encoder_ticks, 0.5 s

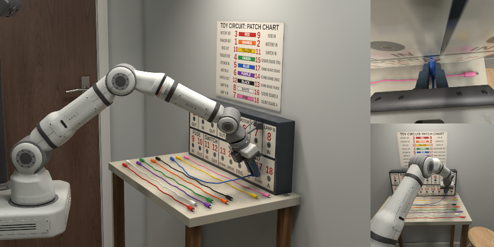R joints 10 45 71 24 39 -45, 816 -69 59, 47 18 -86, 35 -94 0, 12. Torso joints 359. Base. Camera 327 -1771 592, 14 97 -20, 99 -14 1
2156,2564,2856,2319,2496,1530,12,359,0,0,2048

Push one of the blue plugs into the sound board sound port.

2157,2562,2860,2318,2495,1533,23,359,0,0,2048
